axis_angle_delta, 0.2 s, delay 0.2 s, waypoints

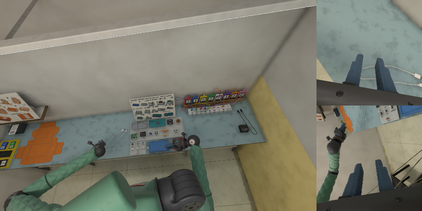R 382 -234 293, 19 88 -43, -21 -39 -90, 24. L 619 334 194, 61 35 -71, 49 -87 0, 24. Base. Camera 71 -211 1422, 52 -4 -85, -27 -96 -11

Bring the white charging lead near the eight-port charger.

right position: 0.0 0.0 0.0; rotation: -0.50 -0.69 -0.52 0.4
left position: -0.2 0.6 -3.7; rotation: -0.58 0.74 0.36 13.8; gripper: 2.1
base: 0.0 0.0 0.0
